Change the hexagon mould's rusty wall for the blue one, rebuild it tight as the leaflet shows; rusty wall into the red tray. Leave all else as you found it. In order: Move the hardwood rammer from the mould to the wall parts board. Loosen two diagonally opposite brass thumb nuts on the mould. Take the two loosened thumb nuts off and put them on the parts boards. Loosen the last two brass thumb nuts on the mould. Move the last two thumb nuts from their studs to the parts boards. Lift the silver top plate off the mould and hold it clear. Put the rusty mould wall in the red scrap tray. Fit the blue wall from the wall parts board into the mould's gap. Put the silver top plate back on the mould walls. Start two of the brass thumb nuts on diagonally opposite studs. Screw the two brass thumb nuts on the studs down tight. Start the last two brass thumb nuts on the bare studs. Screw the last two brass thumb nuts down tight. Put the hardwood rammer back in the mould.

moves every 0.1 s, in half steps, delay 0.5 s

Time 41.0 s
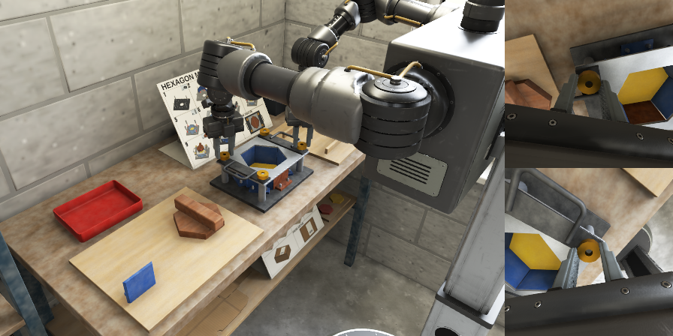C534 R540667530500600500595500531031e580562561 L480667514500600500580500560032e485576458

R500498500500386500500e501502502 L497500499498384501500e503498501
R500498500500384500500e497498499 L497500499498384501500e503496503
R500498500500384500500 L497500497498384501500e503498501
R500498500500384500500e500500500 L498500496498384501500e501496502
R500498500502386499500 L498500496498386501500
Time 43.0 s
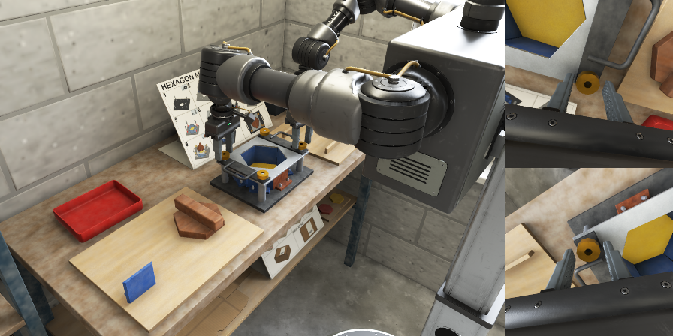C534 R540667530500600500421500439043e578556558 L480667514500600500445500417043e485579457

R500500500500618500500 L500500500500616500500e505468507
R500500500500618500500 L502500499500616500500
R499500498500616500500 L499498498500618500500
R500500500502616499500e504518505 L500500500500616500500
R500500500502616499500 L500500500500616500500e506486504
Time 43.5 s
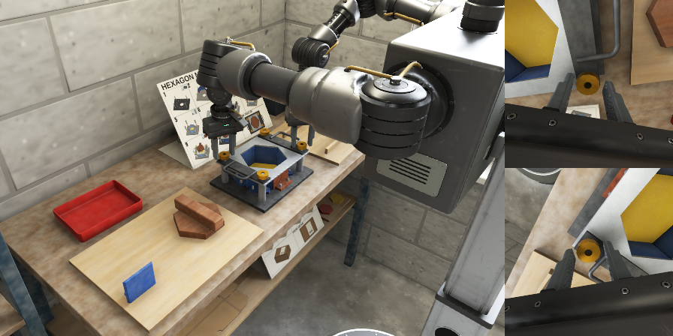C534 R540667530500600500400500501043e579560560 L480667514500600500405500469043e485575458

R500502500500616500500 L500500500500614500500e503494503
R502500499500616500500 L500500500500616500500e501498502
R502500499500616500500 L500500500500616500500e501498502
R499500498500616500500 L502500499500618500500e498500501
R500500500502618499500 L500500500500616500500e500504500
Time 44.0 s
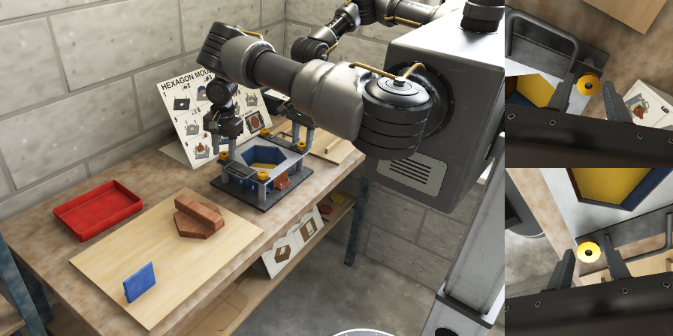C534 R540667530500600500445500584043e581566562 L480667514500600500422500562043e487568460

R500502500502616499500 L500500500500616500500e498504501
R499500498500616500500 L500500500500616500500e500504500
R500500500500616500500e503498501 L500500500500618500500
R502500499500616500500 L500500500500616500500e498498501
R500500500502616499500e501502497 L500500500500616500500e496502500
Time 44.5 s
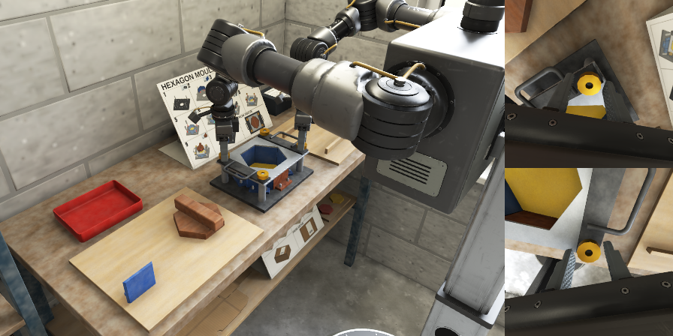C534 R540667530501600500540500592043e583571564 L480667514500600500509500600043e487568460

R501502497500616500500e500502500 L501502497500616500500e493506499
R498498501500616500500e497490499 L500498500500616500500e498500501
R500502500500616500500 L499502498500616500500
R502502499500618500500e503510501 L500500500500616500500e500496500
R502500499500616500500e500498500 L500498500500616500500e497498499
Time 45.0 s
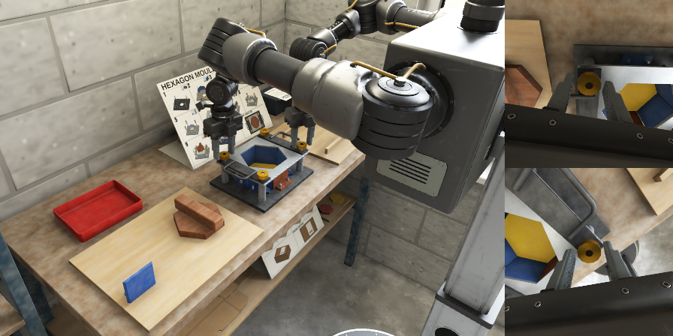C534 R541668530500600500598500518043e584574564 L480668514500600500588500548043e487568460

R500498500500616500500 L502500499499616498500e497506499
R498498501500616500500e500502500 L500502500500616500500e497506499
R500500500500618500500e500494500 L500502500500618500500
R500500500500616500500 L500500500500616500500
R500500500500616500500 L500498500500616500500
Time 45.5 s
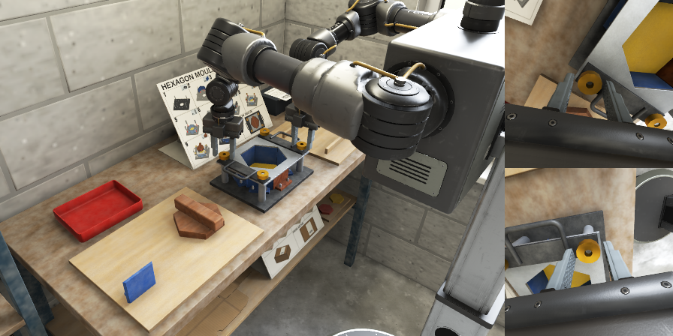C534 R541668530500600500568500427043e584573564 L480668514499600500588500453043e487568460

R502502499500608500500e503518501 L502500499500608500500
R500500500500572500500 L500498500500572500500
R499500498500530500500 L500500500499530498500
hold
R500500500500500500460 L500500500500500500460
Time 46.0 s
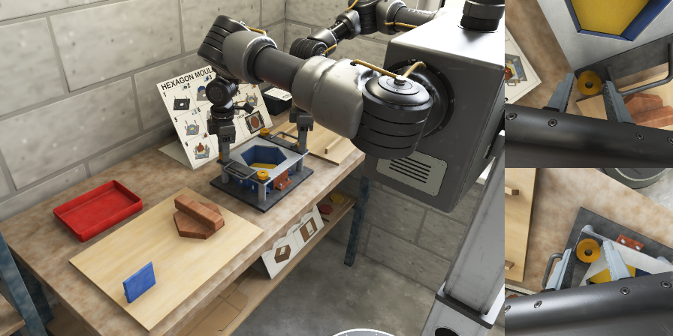C534 R540668530500600500478500403043e584574564 L480668514500600500510500400043e488565461

R500500500500500500460 L500500500500500500460
R502500499500500500460 L502498499500500500460
R502500499500500500466
L499500498500498500467
hold
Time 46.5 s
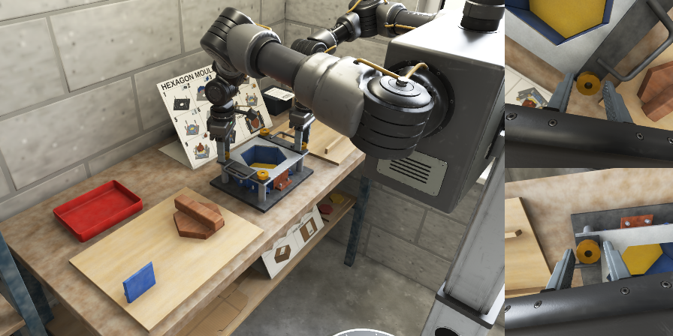C534 R540668530500600500448500415043e584575564 L480668514500600500477500403043e490563462

hold
hold
hold
hold
R501500497500456500500 L499500498500456500500
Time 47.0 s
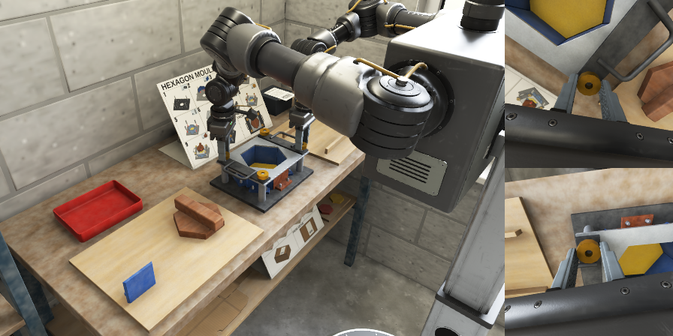C534 R540668530500600500447500415033e585575564 L480668514500600500478500402032e490563462

R501498497500412500500 L499500498500412500500
R501498497500386500500 L499500498500386500500
R502498499500384500500e492476497 L499500498501386502500
R502498499500382500500 L499500498501384502500
R502498499500382500500 L499498498500382500500
R502498499500382500500e491474495 L499498498500382500500
R502498499500382500500 L499498498500382500500e493532488
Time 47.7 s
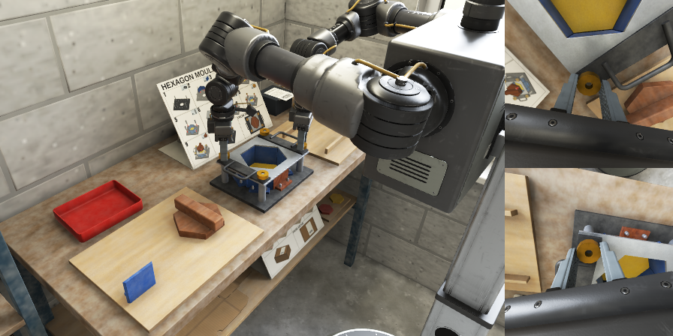C534 R540668530500600500491500400033e584574564 L480668514500600500524500403032e488566460

R502498499500384500500 L499498498500384500500
R500498500500384500500 L499498498500384500500
R500498500500384500500e489474489 L499498498500386500500e497514499
R500498500500382500500 L499498498500384500500e499502503
R500498500502384499500 L499498498500384500500e500494500
